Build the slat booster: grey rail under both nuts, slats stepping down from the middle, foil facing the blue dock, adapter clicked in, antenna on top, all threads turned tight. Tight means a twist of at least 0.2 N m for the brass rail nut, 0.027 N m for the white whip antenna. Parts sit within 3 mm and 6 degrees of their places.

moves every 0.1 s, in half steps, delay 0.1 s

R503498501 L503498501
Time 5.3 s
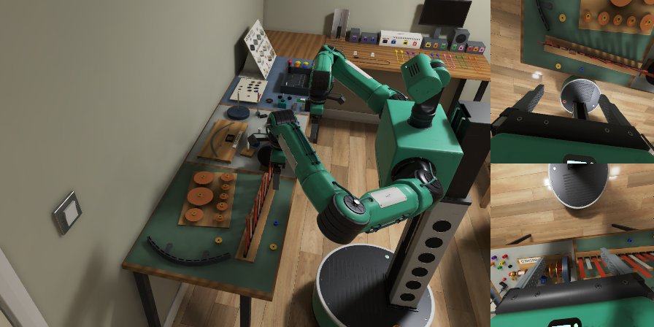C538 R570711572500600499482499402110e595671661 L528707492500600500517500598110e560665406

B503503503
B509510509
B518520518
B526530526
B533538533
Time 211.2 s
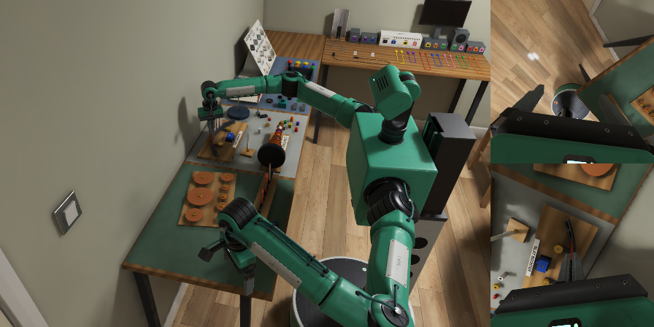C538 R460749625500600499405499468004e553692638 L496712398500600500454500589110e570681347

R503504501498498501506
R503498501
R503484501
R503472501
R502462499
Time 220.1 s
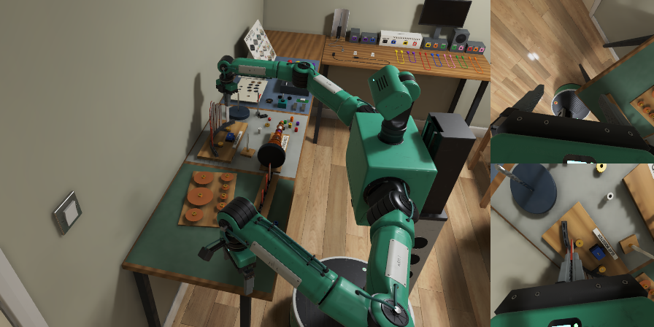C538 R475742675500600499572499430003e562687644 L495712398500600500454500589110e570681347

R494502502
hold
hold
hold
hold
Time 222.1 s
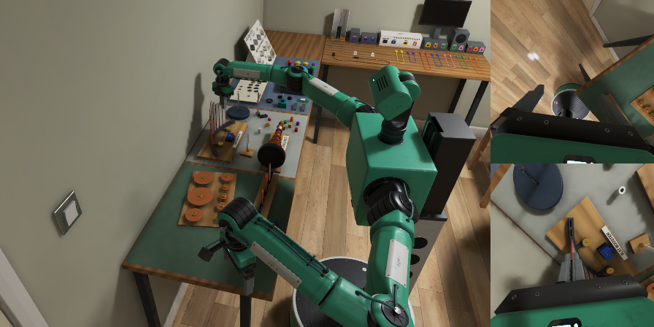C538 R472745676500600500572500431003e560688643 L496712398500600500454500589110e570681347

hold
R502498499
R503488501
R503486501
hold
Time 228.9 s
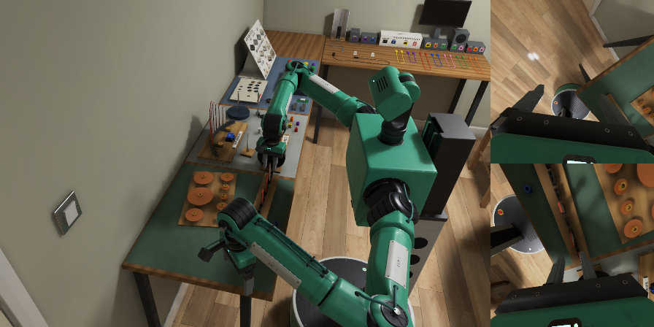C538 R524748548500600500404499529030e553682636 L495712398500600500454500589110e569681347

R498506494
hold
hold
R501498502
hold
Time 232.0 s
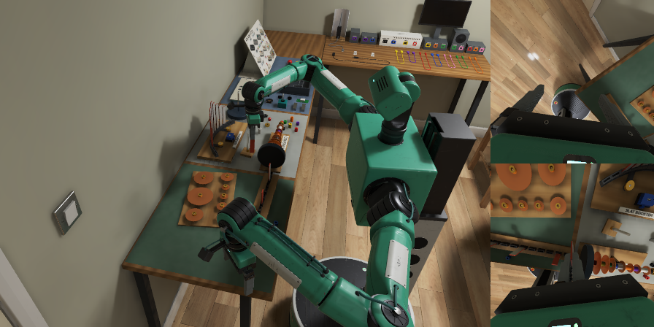C538 R505726593499600499516501599003e578677652 L496712398500600500453500589110e570681347

R475484618502594499500e535506517
R472494620500594500500e528506513
R471500623501594502500
R474506620503594501500
R475512618502594499500
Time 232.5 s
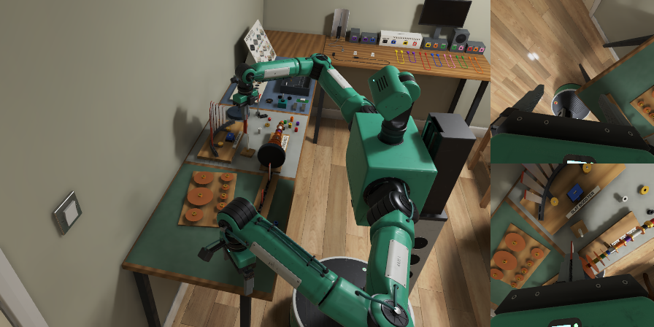C538 R498725625500600499587501550003e586680656 L496712398500600500454500589110e570681347

R472520617500592500500
R472528617501592502500e492506498
R474538616503592501500e485506496
R473542614503592501500e477506491
R473550611500592500500
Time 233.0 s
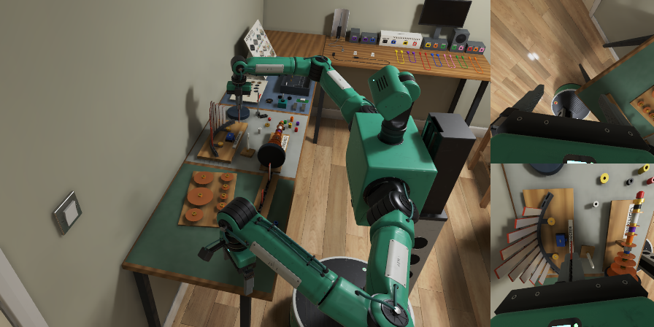C538 R491733657500600499594500465003e585682656 L496712398500600500454500589110e570681347

R470550606501588502500
R462548588503564501500
R455544566503536501500
R454536543503514501500
R461528524
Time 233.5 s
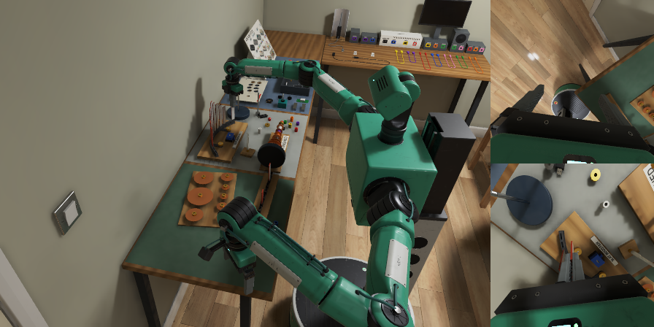C538 R482745679500600499565499424003e569687649 L496712398500600500454500589110e570681347

R477514508
R493504500501500502500
R502498499
hold
hold
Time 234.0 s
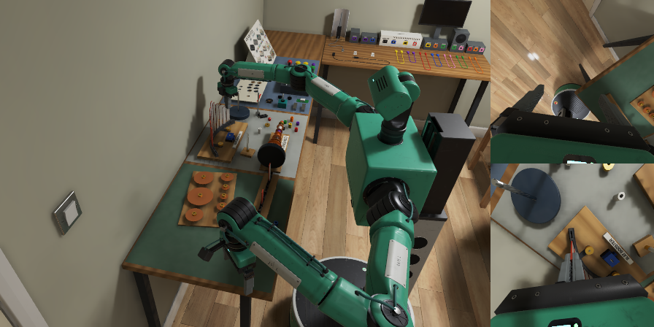C538 R478748681499600500565500424003e565688646 L496712398500600500454500589110e570681347

R503502498
R504504499
R504504499
R502502499
R501502497
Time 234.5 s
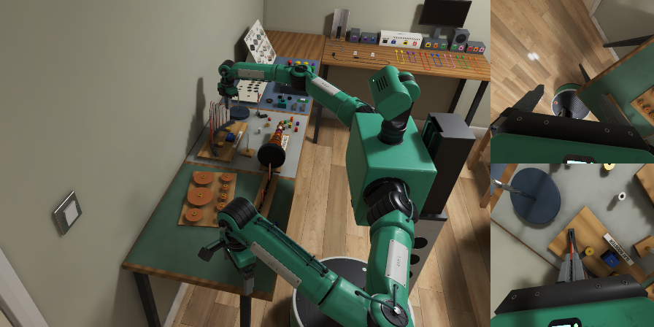C538 R478749681499600500565500424003e565689646 L496712398500600500454500589110e570681347

R499502496
R501502497
R502502499
R502506499
R502508499
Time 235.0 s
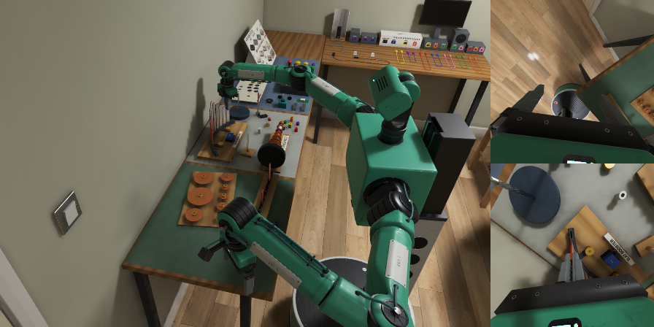C538 R478750681499600500565500424003e565689646 L496712398500600500454500589110e570681347

hold
hold
R500498500
R502488499
R503486501
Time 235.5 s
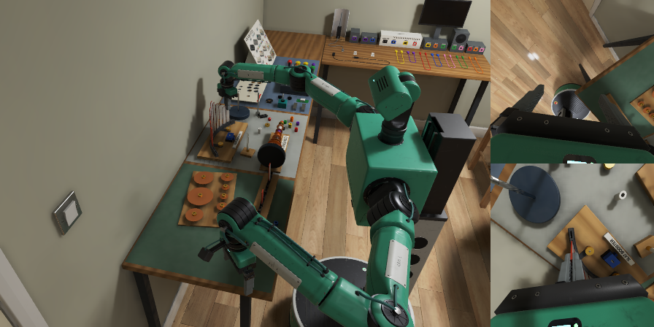C538 R477749681499600500565500424003e565689646 L495712398500600500454500589110e570681347

hold
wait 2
R502498499
hold
R503498498
R504496495
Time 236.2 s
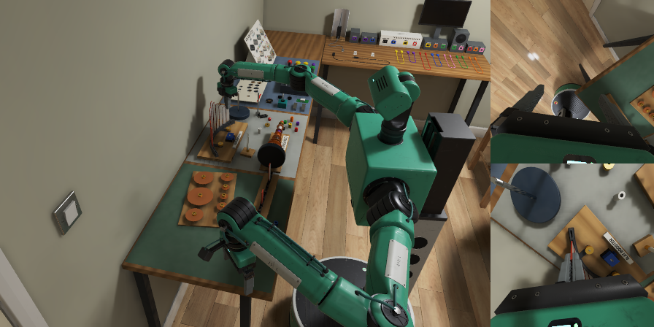C538 R477748681499600500565500424003e565688646 L496712398500600500454500589110e570681347

hold
R503498498
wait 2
R506500501
R507502503
R506504501
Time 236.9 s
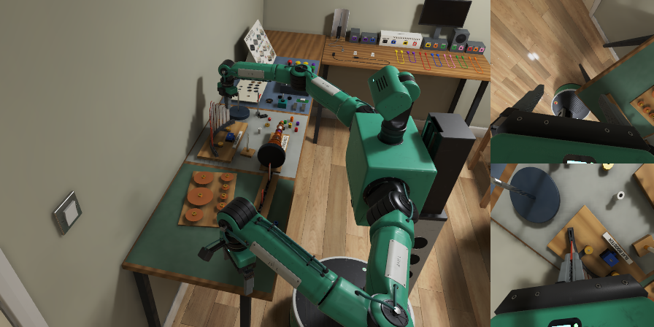C538 R478748681499600500565500424003e566688647 L496712398500600500454500589110e570681347

R502504499
R501502497
R501502497
R501502497
R501502497
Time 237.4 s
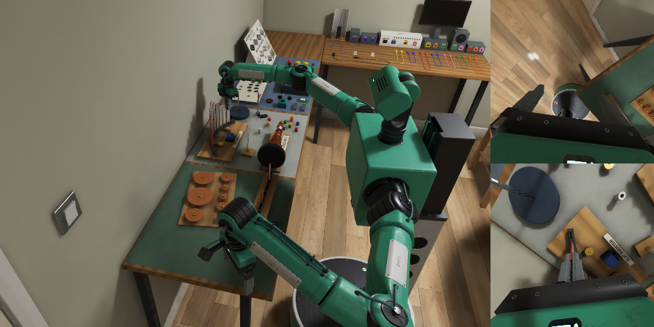C538 R478750680499600500565500424003e565689647 L496712398500600500454500589110e570681347

R502502499
R502504499
hold
hold
hold
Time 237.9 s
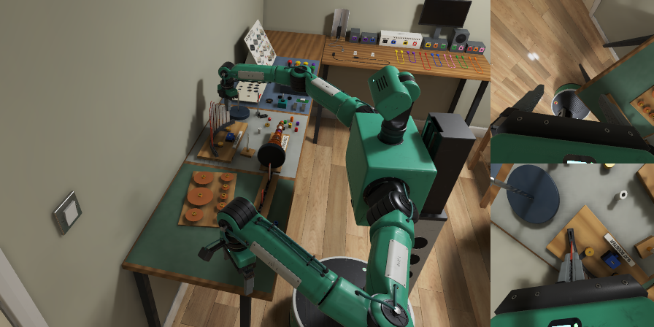C538 R478751680499600500565500424003e565689646 L496712398500600500454500589110e570681347

R502504499
R503512501
R503518501
R503516498500498500500
R503508498500494500500
R503504498500490500500
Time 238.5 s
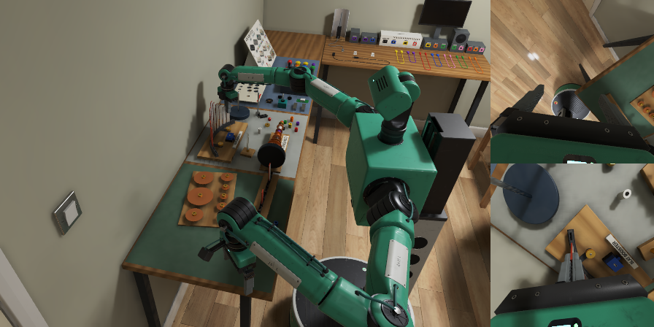C538 R478754680499600500566501425003e565691647 L496712398500600500454500589110e570681347

hold
hold
R503504501500498500510
R503504501500498500506
R502498499
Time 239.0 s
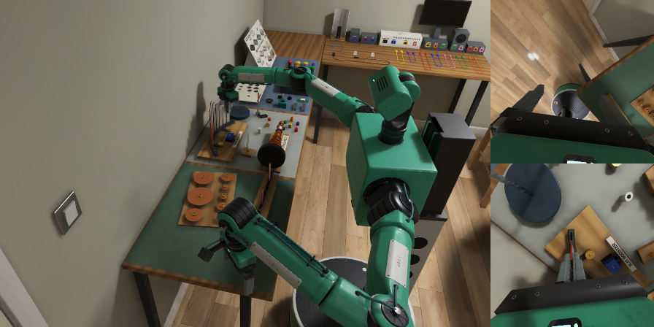C538 R478755681499600500569501427013e565691647 L496712398500600500453500589110e570681347

R503484498
R503472498
R503462501
R503456498
R507456486500490500500
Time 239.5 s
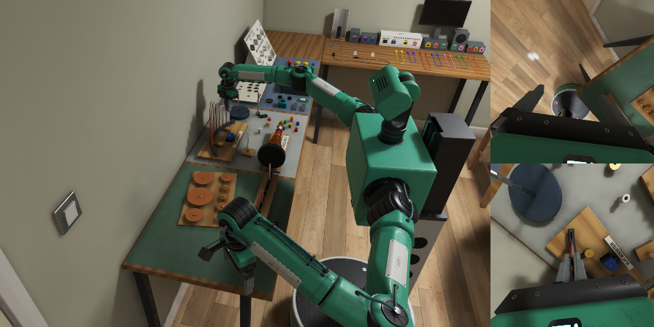C538 R478749681499600500569501428007e566688647 L496712398500600500454500589110e570681347

R514458471500474500523
R526456445500448500500
R538452420500424500500e554474527
R545450405500412500500
R548452399499408498500
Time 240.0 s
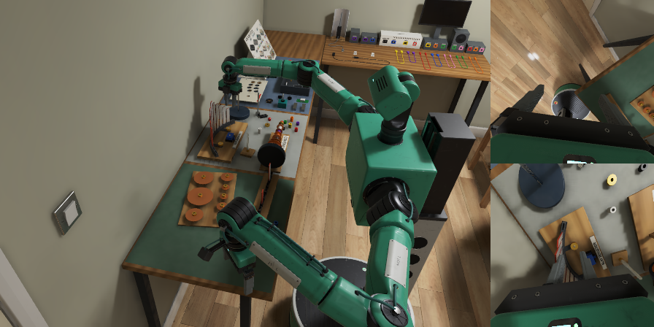C538 R484737667499600500594501465030e579682653 L496712398500600500454500589110e570681347

R548458396499406498500
R549466393499406498500
R548474396499406498500
R548482399499406498500e519496507
R548488399497406499500e512494504
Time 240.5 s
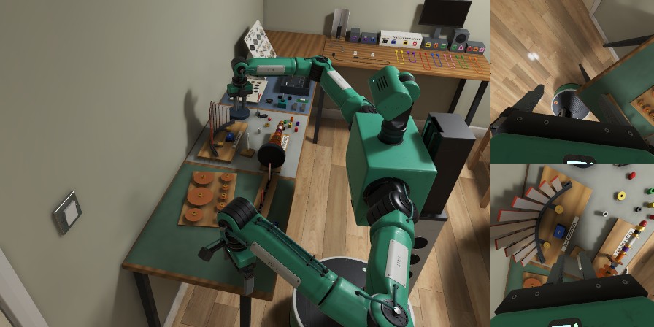C538 R497728636499600500582500557030e589681657 L496712398500600500454500589110e570681347

R547494394497406499500e506496501
R547500394499408498500
R549506393499406498500
R550514395499406498500
R548522396499406498500e482500495
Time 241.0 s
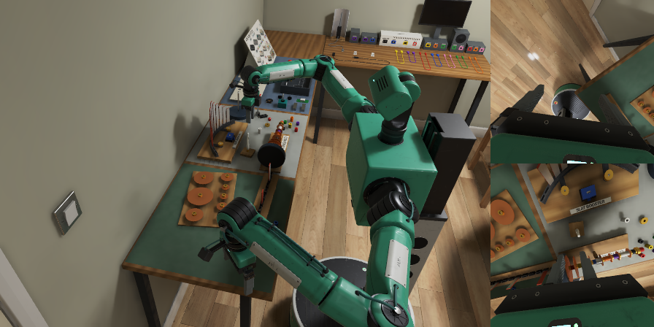C538 R510728608499600500509500600030e589682657 L496712398500600500454500589110e569681347

R546530400499406498500e474496491
R544536401499406498500e469498489
R543544402499406498500e460504486
R544550404497408499500e455506482
R543554409497412499500
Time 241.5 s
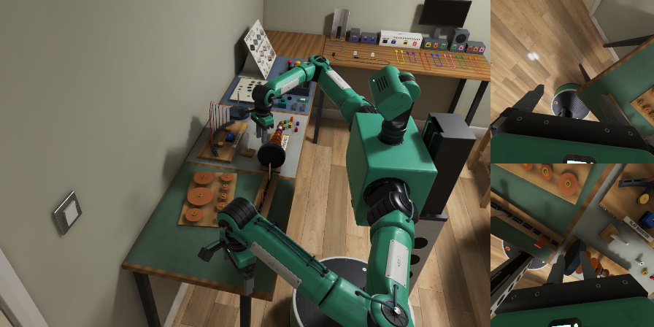C538 R520738584500600501435499576030e580681654 L496712398500600500454500589110e569681347

R539552418500418500500
R530540437500436500500
R522526457499456498500
R512512478497478499500
hold
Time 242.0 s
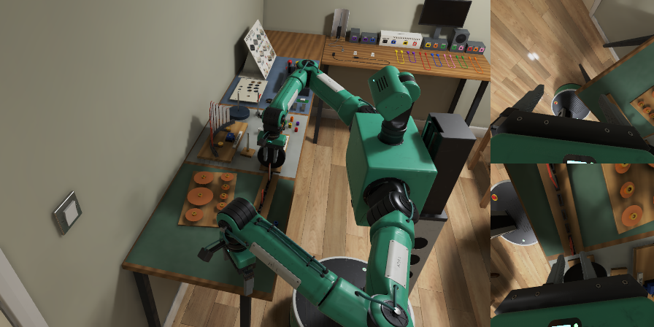C538 R528748566500600500404500527030e570684649 L495712398500600500454500589110e569681347

hold
R503498501500500500500
R501502502
R501518502
R502534503e496508498
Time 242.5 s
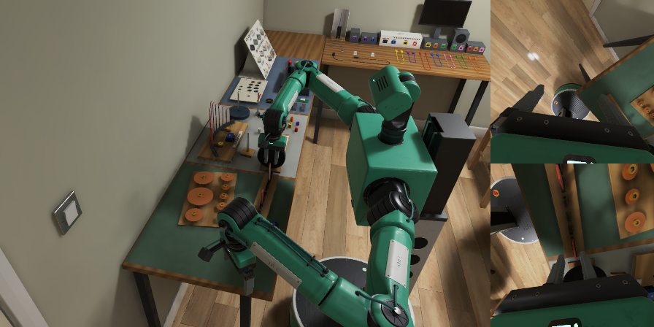C538 R528750566500600500403500526030e570685649 L496712398500600500454500589110e570681347

R502540503
R501534502500500500470
R503520501
hold
R503500501
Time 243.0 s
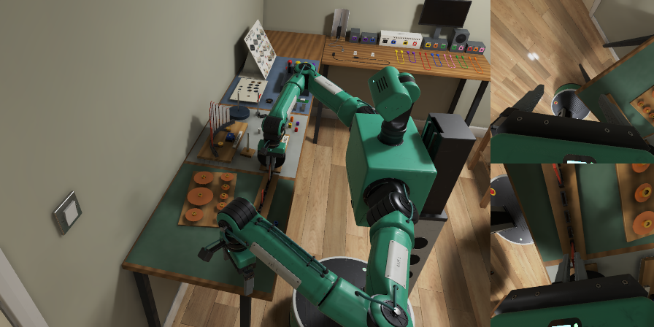C538 R528757566500600500403500526003e569687649 L495712398500600500454500589110e569682347

R503496501
R503480501
R498462501
R484456506501496502500
R464460514501490502500
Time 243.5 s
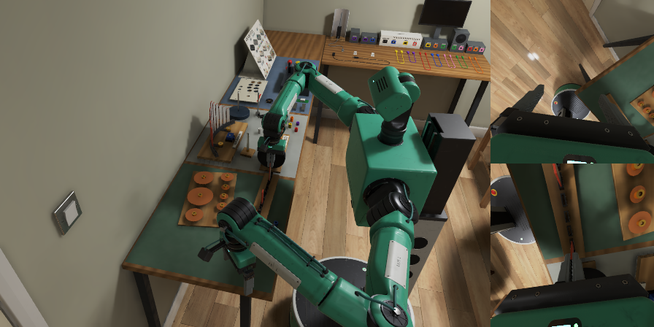C538 R525750567499600500403499523003e569685649 L496712398500600500454500589110e569682347

R439468538500482500500
R421476565500474500500e508496504
R416484583500472500500e513498508
R416488590498472501500e508504504
R415490593501472502500e505504504
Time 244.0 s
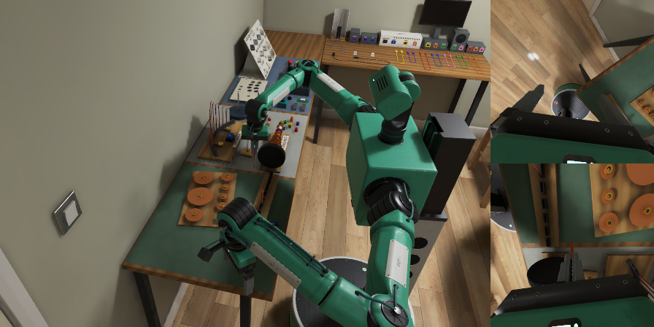C538 R506745584500600499400500502003e572684650 L496712398500600500454500589110e570681347

R415490593501470502500e492500496
R415490593501468502500
R415490593501468502500
R415490593501470502500
R416492587501472502500
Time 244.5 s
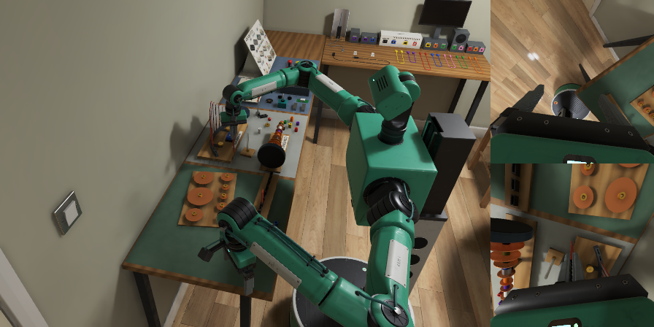C538 R482743609500600499403500474003e568685648 L496712398500600500454500589110e570681347

R418504564501480502500
R422520538501488502500
R435526514503494501500
R454524499
R476514497
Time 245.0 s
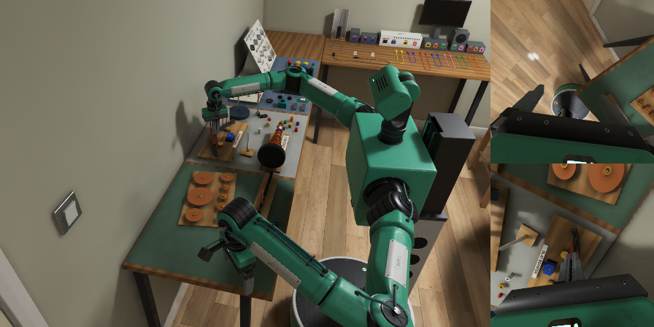C538 R463748618500600500407500464003e555688639 L495712398500600500454500589110e570681347

hold
hold
hold
hold
hold
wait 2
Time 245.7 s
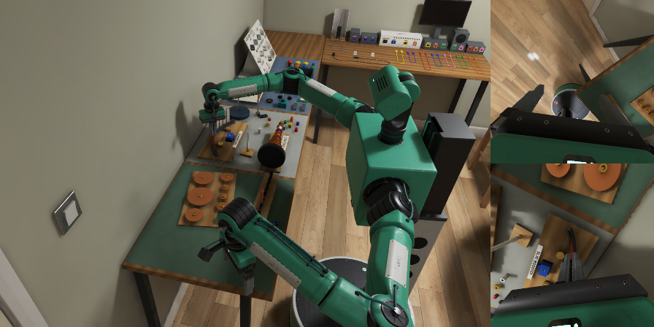C538 R463748618500600500407500464003e554688638 L496712398500600500454500589110e570681347

hold
R501498502
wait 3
R503500498
R502504496
R502504499
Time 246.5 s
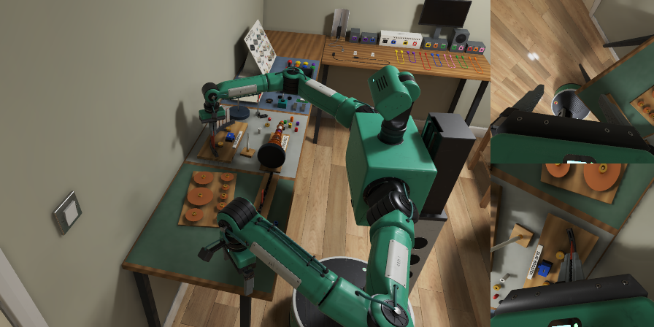C538 R463749618500600500407500464003e554688638 L496712398500600500454500589110e570681347

R501502502
R501502502
R501504502
hold
R502502503
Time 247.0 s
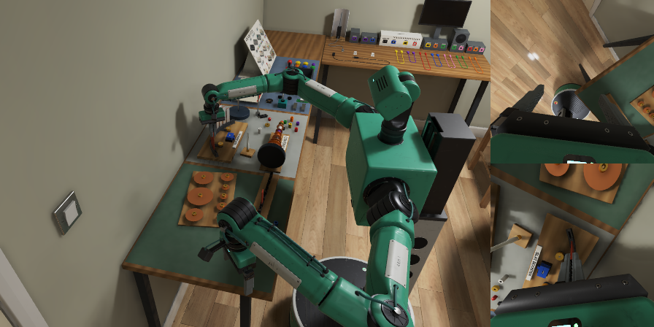C538 R462750618500600500407500464003e554689638 L496712398500600500454500589110e570681347

R504504502e498496497
R503506501
hold
hold
hold
R503506501
